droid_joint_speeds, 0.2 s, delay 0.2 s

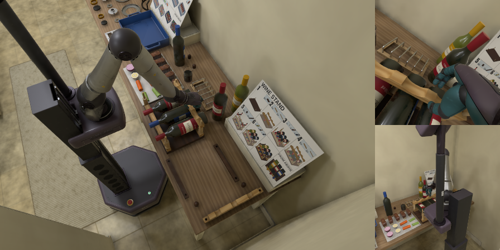R joints 29 37 10 123 -39 -17 19, 491 -88 177, 2 7 -100, 100 -1 2, 38, tips 15 20 124, 24 73 125, 7 73 125, -10 40 66, -21 39 59. Torso joints 873. Base. Camera 165 -731 1255, 20 44 -87, 89 -45 -2

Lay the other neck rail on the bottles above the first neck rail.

[0.09, -0.07, -0.30, -0.17, 0.24, 0.17, 0.11, 0.60, 0.000, 0.000, 0.000, 0.000, 0.000, 0.000, 0.000, 0.000, 0.000, 0.000, 0.000, 0.000, 0.000, 0.000, 0.000, 0.000, 0.000, 0.000, 0.00]
